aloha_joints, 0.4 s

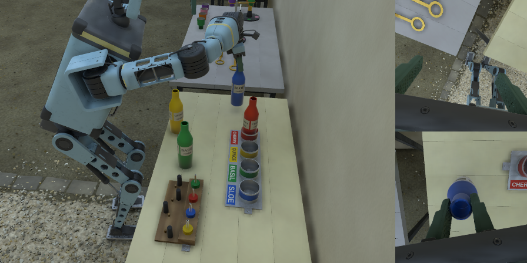R joints 132 6 -90 68 -90 90 -121, 608 1 233, 22 0 -98, 5 -100 1, 28. L joints 15 134 34 103 135 -92 33, 422 327 379, 0 0 -100, 0 -100 0, 110. Torso joints 373. Base. Camera 347 -1322 945, 5 78 -63, 100 -6 1
[0.270, 2.347, 0.602, 1.800, 2.356, -1.601, 0.581, 1.00, 2.306, 0.105, -1.565, 1.187, -1.570, 1.573, -2.110, 0.26, 0.373, 0.000, 0.000, 0.000]

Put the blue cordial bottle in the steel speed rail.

[0.270, 2.348, 0.602, 1.801, 2.356, -1.601, 0.582, 1.00, 2.354, 0.401, -1.552, 1.606, -1.516, 1.617, -1.921, 0.21, 0.373, 0.000, 0.000, 0.000]
